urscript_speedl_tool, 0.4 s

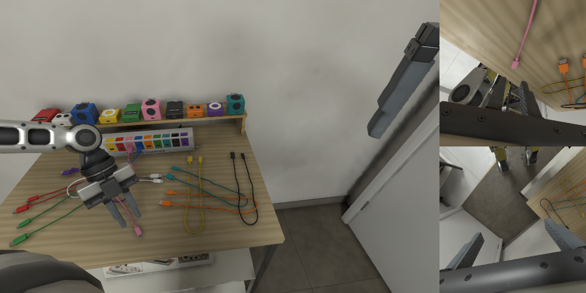R 213 111 132, 0 100 0, -91 0 42, 110. L -217 437 231, 33 86 -38, 75 0 66, 25. Base. Head 25 42. Camera 504, 0 67 74, 100 0 0

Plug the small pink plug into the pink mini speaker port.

speedl(in_tool([0.000, 0.000, 0.000, 0.00, 0.00, 0.00]), a=5) # right
rq_move(0) # right
speedl(in_tool([0.015, 0.000, 0.024, 0.01, 0.00, 0.01]), a=5) # left
rq_move(197) # left
set_base([0.000, 0.000, 0.000])
set_head([0.00, 0.00])
